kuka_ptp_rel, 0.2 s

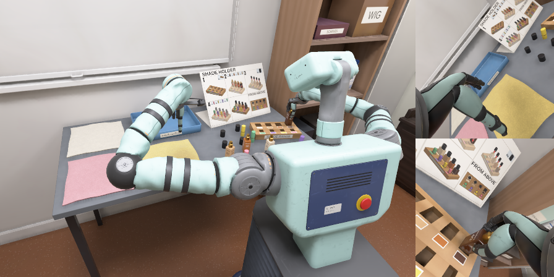R joints 79 66 -50 98 82 -92 86, 652 -261 96, 0 0 -100, 99 -16 0, 25, tips 13 20 104, 17 57 105, 3 58 105. L joints 7 95 41 125 119 -101 71, 451 364 231, 0 0 -100, -100 0 0, 81, tips 13 10 103, 18 -89 104, 3 -89 105. Torso joints 119. Base. Camera -341 476 707, 79 -23 -56, -25 -97 4

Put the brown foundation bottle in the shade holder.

R: PTP_REL {A1 -0.39, A2 0.10, A3 -0.01, A4 0.21, A5 -0.34, A6 0.32, A7 0.01}
R: GRIP(10.5)
